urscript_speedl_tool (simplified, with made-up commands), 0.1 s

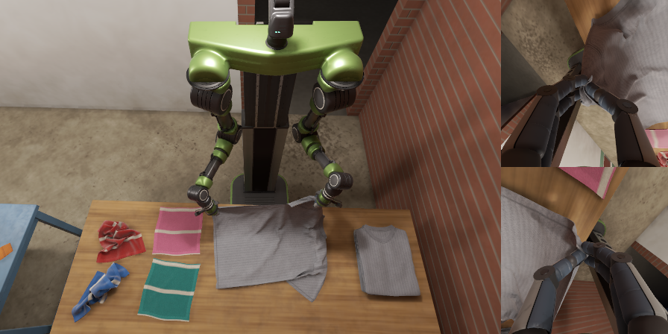R -186 1373 459, 6 95 31, -53 -23 82, 0, tips 0 -7 146, 12 4 147, -12 5 148. L 338 1236 455, 0 96 27, -56 22 -80, 0, tips 0 9 146, 12 -4 147, -12 -4 147. Base. Camera 2293, 0 89 46, 100 0 0

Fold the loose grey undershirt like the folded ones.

right: speedl(in_tool([0.008, -0.010, -0.023, 0.06, 0.02, -0.01]), a=5)
right: rq_move(255)
right: set_thumb([0.000, 0.000, 0.000])
right: set_index([0.000, 0.000, 0.000])
right: set_middle([0.000, 0.000, 0.000])
left: speedl(in_tool([0.008, 0.009, -0.019, -0.04, 0.04, 0.00]), a=5)
left: rq_move(255)
left: set_thumb([0.000, 0.000, 0.000])
left: set_index([0.000, 0.000, 0.000])
left: set_middle([0.000, 0.000, 0.000])
set_base([0.000, 0.000, 0.00])
